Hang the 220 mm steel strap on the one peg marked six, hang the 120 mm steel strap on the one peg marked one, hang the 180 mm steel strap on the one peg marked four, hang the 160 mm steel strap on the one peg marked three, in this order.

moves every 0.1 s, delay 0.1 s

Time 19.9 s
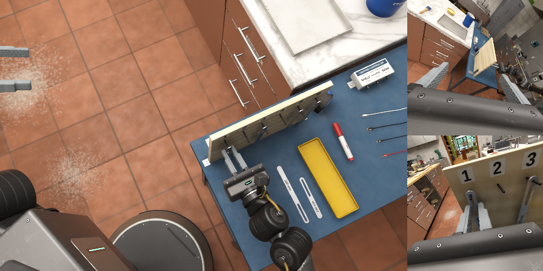C575 R515726301459526587591500542015e564724183 L405671335590538519535459415110e317684277

R498503504
R499503502
R499502501
hold
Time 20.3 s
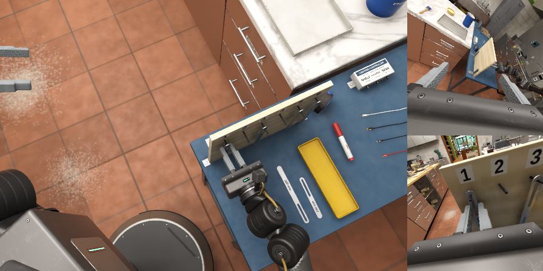C575 R514727303459526588591500542015e562725184 L405671334590538519535459415110e317684277

R500500500
hold
hold
R500500500500500500519
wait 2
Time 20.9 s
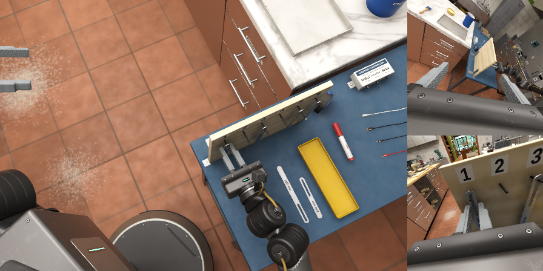C575 R514727303459526588591500542030e562725184 L405671334590538519535459415110e317684277

hold
R501499498
R503497494
R505495489
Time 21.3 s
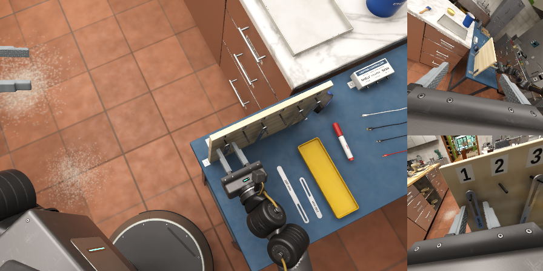C575 R514727303459526588591500542034e562725184 L405671335590538519535459415110e317684277

R507495484
R511496484
R515498487
R520499495
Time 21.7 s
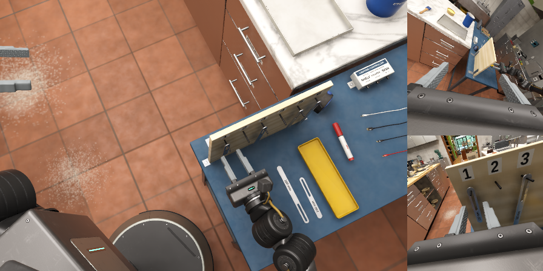C575 R519725296459526588591500542034e566722177 L405671334590538519535459415110e317684277

R524500504
R528500511
R531500515
R533499516
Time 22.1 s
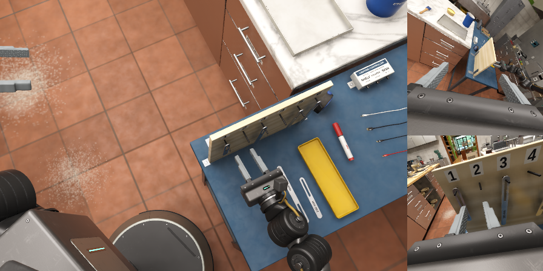C575 R530725300459526588591500542034e570718178 L405671335590538519535459415110e317684277

R531499517
R527500516500500499500
R521499514
R514500509
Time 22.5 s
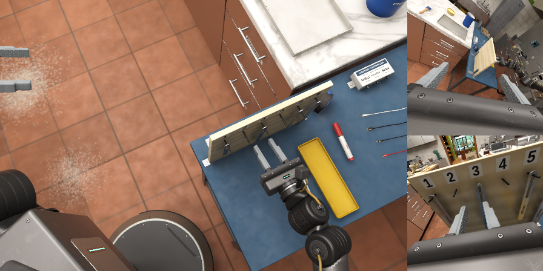C575 R541725306459526587591499543034e572714183 L405671334590539519535459415110e317684277

R507500505
R502501502
hold
hold
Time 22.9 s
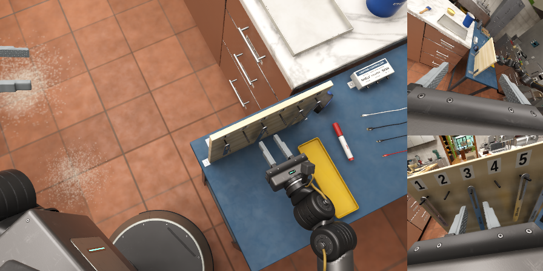C575 R543725307459526587591499542034e573713184 L405671334590538519535459415110e317684277

R498500503
R496502507500500501500
R494503511
R494504513
R494503512
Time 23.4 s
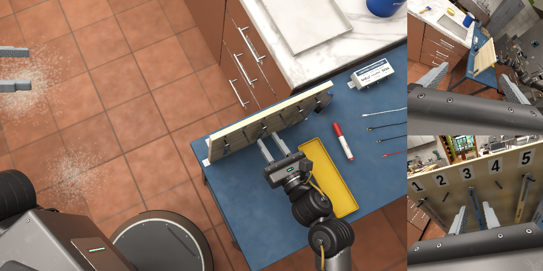C575 R541726311459526587591500543034e571714188 L405671334590538519535459415110e317684277

R495503510
R496502507
R498501505
hold
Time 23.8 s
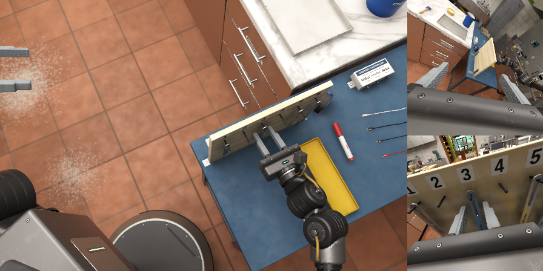C575 R539727315459526587591500543034e570715192 L405671335590538519535459415110e317684277

hold
hold
R500500500500500500466
hold
hold
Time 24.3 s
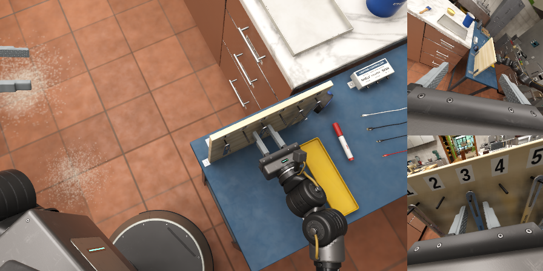C575 R539727315459526587591500542030e570715192 L405671334590538519535459415110e317684277

hold
hold
hold
R500499499
R501497498
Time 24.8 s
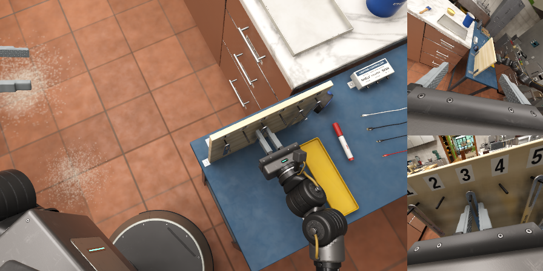C575 R539727315459526587591500542015e570715192 L405671334590538519535459415110e317684277

R502496495
R504496491
R506497488
R507498485
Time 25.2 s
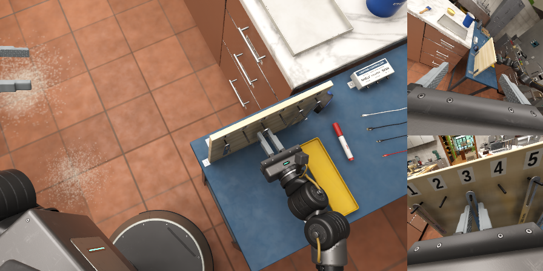C575 R540726313459526588591500542015e571714190 L405671335590538518535459415110e317684277

R510499486
R515499490
R519499498
R523500508
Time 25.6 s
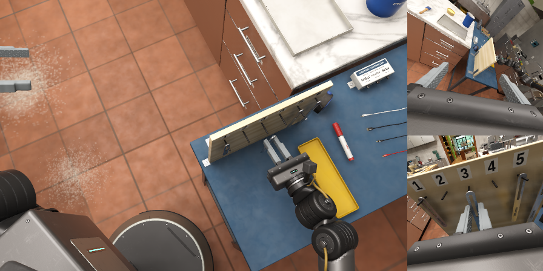C575 R546725308459526587591500542015e573712185 L405671334590538519535459415110e317684277

R522500515
R519500518
R513500514
R506500508
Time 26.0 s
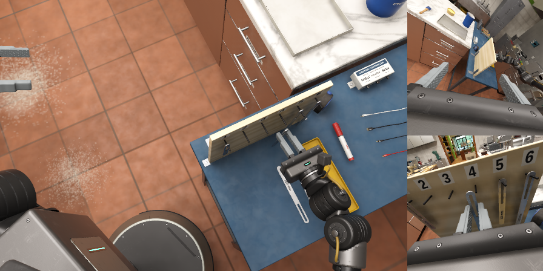C575 R554725314459526587590500543015e574709191 L405671335590539519535459415110e317684277

R502500503
hold
hold
hold
R499500501
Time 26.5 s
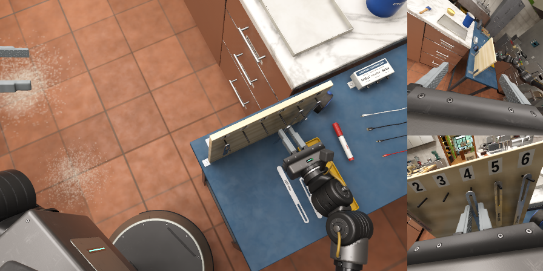C575 R554725315459526587591500542015e574709192 L405671334590538519535459415110e317684277

R498500502
R497500505
R497500507
R496500509e495503509
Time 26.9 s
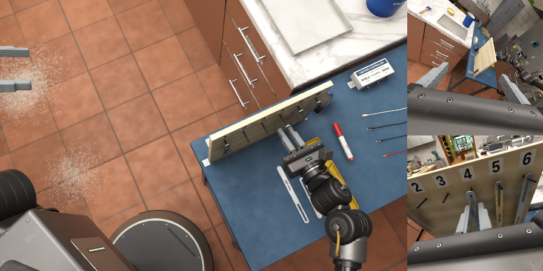C575 R553725316459526587591500543015e574709194 L405671334590538519535459415110e317684277

R496501509
R496503508
R497503507
R498503504
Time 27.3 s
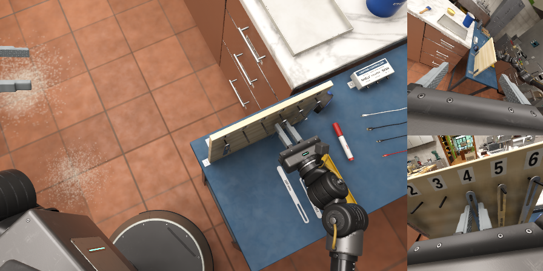C575 R552726320459526587590500543015e572710197 L405671335590538519535459415110e317684277

R499502502
hold
hold
R500500500
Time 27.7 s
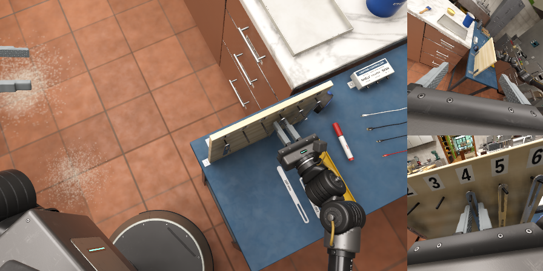C575 R551727321459526587591500542015e572710198 L405671334590538519535459415110e317684277

hold
hold
R500500500500500500519
hold
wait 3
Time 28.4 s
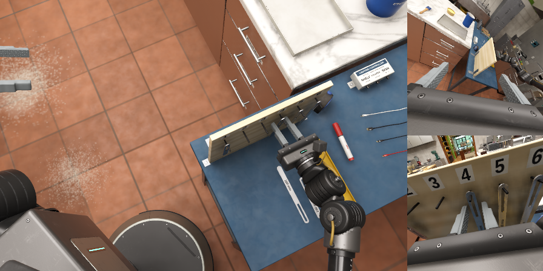C575 R551727321459526587591500542034e572710198 L405671334590538519535459415110e317684277

hold
R501499498
R502497494
R505496489
R508495484
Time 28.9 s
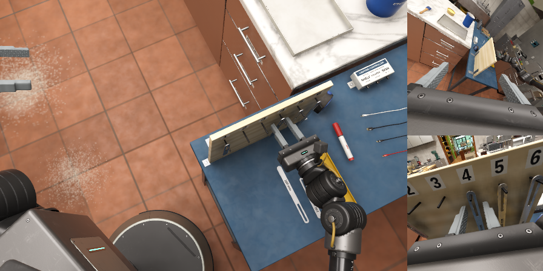C575 R552726319459526587591500542034e573710196 L405671335590538518535459415110e317684277

R512496484
R516497487
R520499496
R524500506
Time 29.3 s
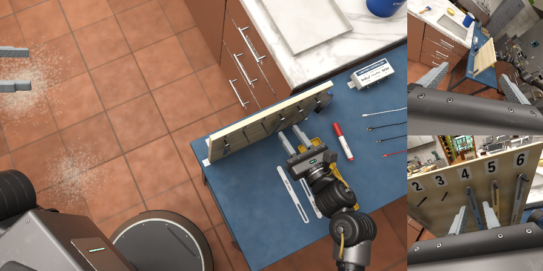C575 R558725314459526588591500542034e575708191 L405671334590538519535459415110e317684277

R523500512
R521500513
R515499510
R508499505
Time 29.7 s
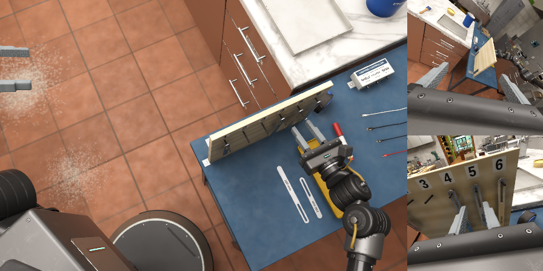C575 R567725319459526587590500543034e576703197 L405671335590539519535459415110e317684277

R503500501
R500500500
hold
hold
hold
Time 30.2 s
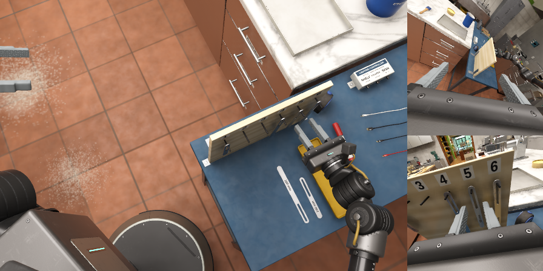C575 R567725319459526587591500542034e576703198 L405671334590538519535459415110e317684277

R499501504
R497502507500501499500
R495503511
R494504513
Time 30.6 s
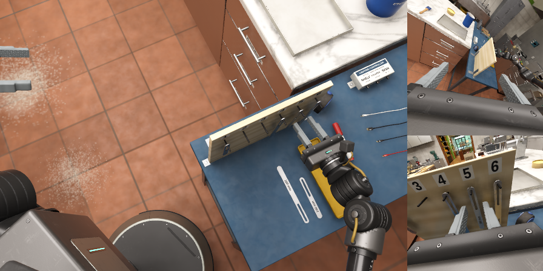C575 R566726321460526588591499542034e575703200 L405671334590539519535459415110e317684277

R495503513
R495503511
R497503507
R497502504
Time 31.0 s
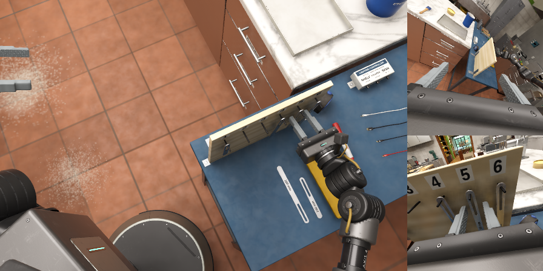C575 R564727326460526588591499542034e573703205 L405671335590539519535459415110e317684277

hold
hold
R500500500500500500466
hold
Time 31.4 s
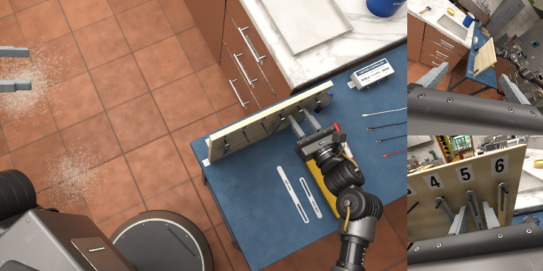C575 R564727327460526588591499542034e573703205 L405671334590538519535459415110e317684277

hold
hold
hold
R501498499
R502496497
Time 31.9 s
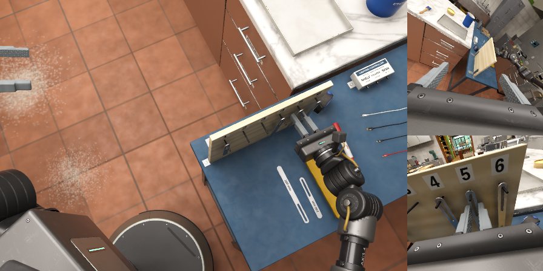C575 R564727327460526588591499542015e573703205 L405671335590538519535459415110e317684277

R503495493
R505496489
R506497486
R506499485
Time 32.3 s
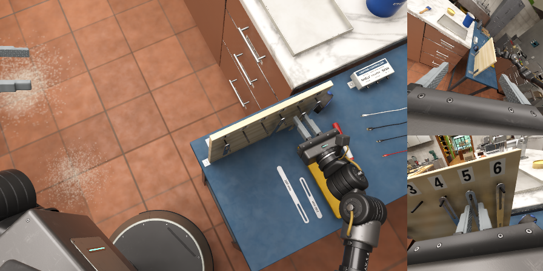C575 R566726324460526588591499542015e575703203 L405671335590538518535459415110e317684277

R502500484
R497500482
R487499482
R478500483
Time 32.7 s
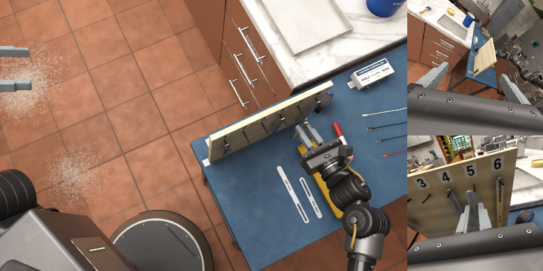C575 R565726316460526588591499542015e576705193 L405671335590539518535459415110e317684277

R470500484
R467500485e493517484
R466500488
R467500492
